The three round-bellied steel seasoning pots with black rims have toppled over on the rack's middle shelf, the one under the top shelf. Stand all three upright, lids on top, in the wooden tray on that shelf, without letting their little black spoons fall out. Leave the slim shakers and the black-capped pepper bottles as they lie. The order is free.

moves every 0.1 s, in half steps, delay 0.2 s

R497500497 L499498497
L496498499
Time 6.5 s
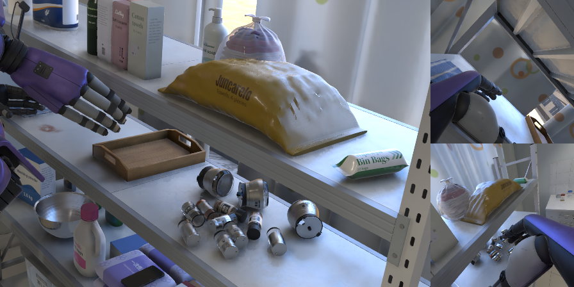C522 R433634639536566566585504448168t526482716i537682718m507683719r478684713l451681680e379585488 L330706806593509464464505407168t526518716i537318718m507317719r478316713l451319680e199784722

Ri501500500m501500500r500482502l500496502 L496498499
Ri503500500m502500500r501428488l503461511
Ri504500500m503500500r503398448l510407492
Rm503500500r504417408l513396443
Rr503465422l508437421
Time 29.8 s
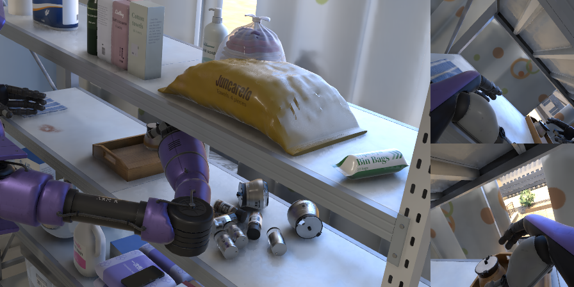C522 R477698762451552570572479567113t527513718i541652719m511652719r482570615l463568604e502684568 L330706806593508464463505407168t526519716i537318718m507317719r478316713l451319680e199784722

R555500412491500467500
R554502414490500464500e488466440
R552500413490500464500e486466441
R550500412490500464500e484478441 L497498497
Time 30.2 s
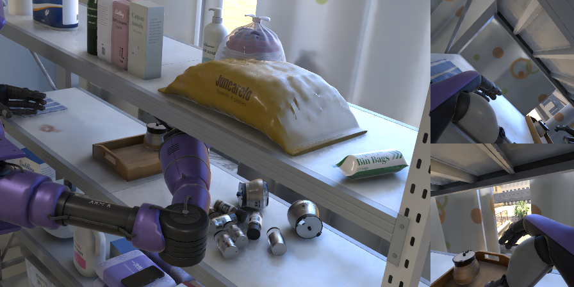C522 R491699743468565569567464565113t527513718i541652719m511652719r482570615l463568604e500679549 L330706806593508464463505407168t526519716i537318718m507317719r478316713l451319680e199784722

R548496413491500462500e482480446
R546502413490500464500
R544494412490500464500
R542502407488500463500
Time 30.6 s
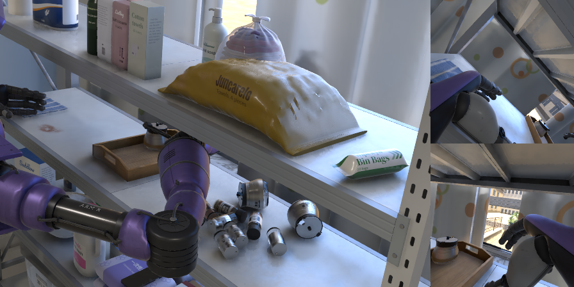C522 R503699724489574566556450566113t527513718i541651719m511651719r482570615l463568604e495674531 L330706806593508464463505407168t526519716i537318718m507317719r478316713l451319680e199784722

R540498406490498464500
R537500407487498465500
R532500409487498467500
R528500414485500466500
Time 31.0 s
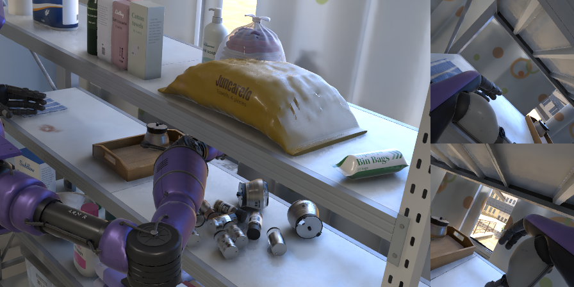C522 R514699704511578561540440569113t527513718i541651719m511652719r482570615l463568604e487673514 L330706806593508464463505407168t526519716i537318718m507317719r478316713l451319680e199783721

R525502422483498466500
R522504429483498466500
R517506438482498468500
R512506447480498469500
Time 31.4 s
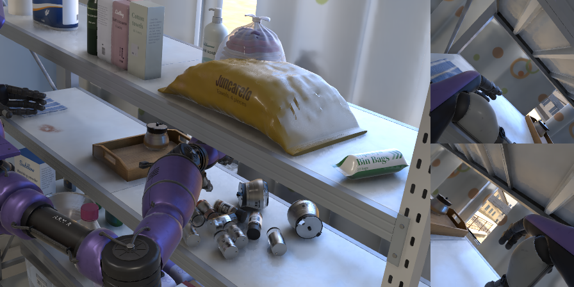C522 R522699686532578554523438575113t527513718i541651719m511651719r482570615l463568604e477672499 L330706806593509464463505407168t526519716i537318718m507317719r478316713l451319680e199783722

R507508460477496470500
R504510472477496470500
R501510481477494470500
R497512486477494470500
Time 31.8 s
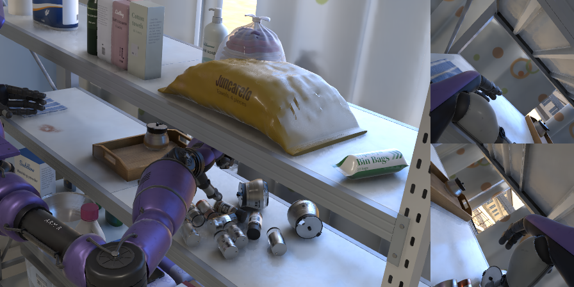C522 R526701675550574545506445583113t527513718i541651719m511651719r482570615l463568604e471673492 L330706806593509464463505407168t526519716i537318718m507317719r478316713l451319680e199783722

R496512494476494472500
R497512503476494474500
R499512508473494475500
R502512511473494475500e548490559 Le507502522
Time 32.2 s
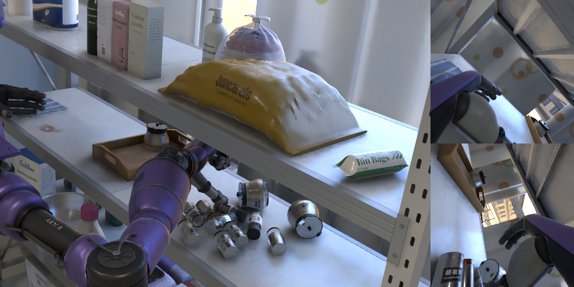C522 R527703673565567535491460591113t527513718i541651719m511651719r482570615l463568604e471673492 L330706806593509464464505407168t526519716i537318718m507317719r478316713l451319680e199783721

R508510514476496478500
R514504514479496483500
R517504513480498490500
R518498509485500494500
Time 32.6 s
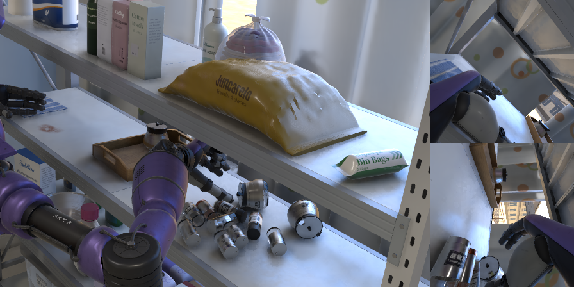C522 R529705675576560526482481596113t527513718i541651719m511651719r482570615l463568604e477671500 L330706806593509464464505407168t526519716i537318718m507317719r478316713l451319680e199783721

R509496504
R500496500
hold
hold
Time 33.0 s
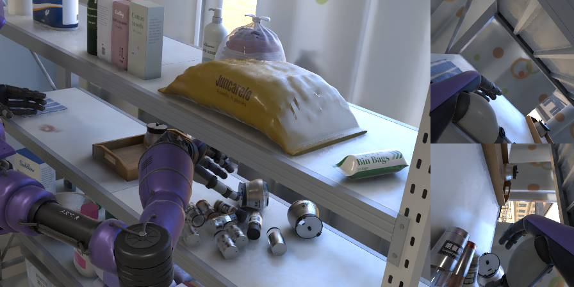C522 R533706677578559520481491598113t527513718i541651719m511651719r482570615l463568604e482670507 L330706806593509464464505407168t526519716i537318718m507317719r478316713l451319680e198783721

hold
hold
R499496497
hold
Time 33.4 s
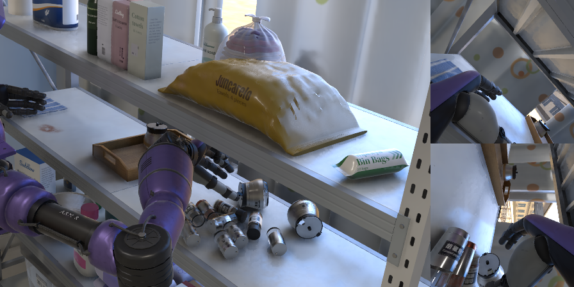C522 R533706677578559521481490598113t527513718i541651719m511651719r482570615l463568604e482670506 L330706806593509464464505407168t526519716i537318718m507317719r478316713l451319680e198783722

R500496500
hold
hold
hold
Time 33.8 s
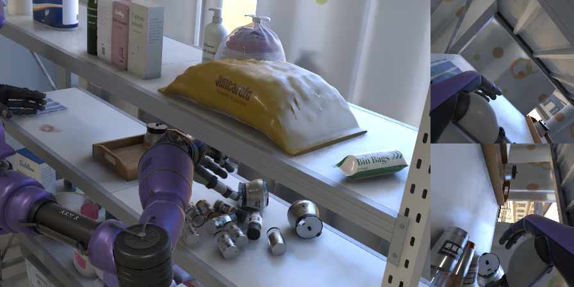C522 R533706677578559521481490598113t527513718i541651719m511651719r482570615l463568604e482670506 L330706806593509464464505407168t526519716i537318718m507317719r478316713l451319680e199783722

R515502501499500502500
R534510506500502506500
R553520512498502510500
R562526513498502510500
